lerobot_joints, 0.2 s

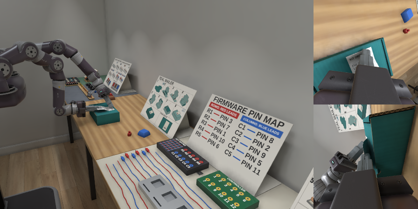R joints -30 66 43 79 30 -91 93, 526 -51 885, 99 -1 -10, -10 -1 -99, 0. L joints -16 76 -5 72 -111 -25 109, 620 -58 886, 31 -50 -81, -48 -82 31, 0. Torso joints 780. Base. Camera 218 -1423 1396, 45 83 -34, 88 -48 1
{"right_j1.pos": -30.0, "right_j2.pos": 66.4, "right_j3.pos": 42.7, "right_j4.pos": 79.0, "right_j5.pos": 30.5, "right_j6.pos": -91.4, "right_j7.pos": 93.5, "right_grip.pos": 0, "left_j1.pos": -15.6, "left_j2.pos": 75.6, "left_j3.pos": -4.8, "left_j4.pos": 71.7, "left_j5.pos": -110.7, "left_j6.pos": -24.8, "left_j7.pos": 108.6, "left_grip.pos": 0, "t1.pos": 779.5, "forward.pos": 0.0, "left.pos": 0.0, "turn_left.pos": 0.0}

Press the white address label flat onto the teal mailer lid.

{"right_j1.pos": -30.0, "right_j2.pos": 66.4, "right_j3.pos": 42.7, "right_j4.pos": 79.0, "right_j5.pos": 30.5, "right_j6.pos": -91.4, "right_j7.pos": 93.4, "right_grip.pos": 0, "left_j1.pos": -15.6, "left_j2.pos": 76.4, "left_j3.pos": -4.8, "left_j4.pos": 71.0, "left_j5.pos": -110.8, "left_j6.pos": -24.7, "left_j7.pos": 108.8, "left_grip.pos": 0, "t1.pos": 779.2, "forward.pos": 0.0, "left.pos": 0.0, "turn_left.pos": 0.0}
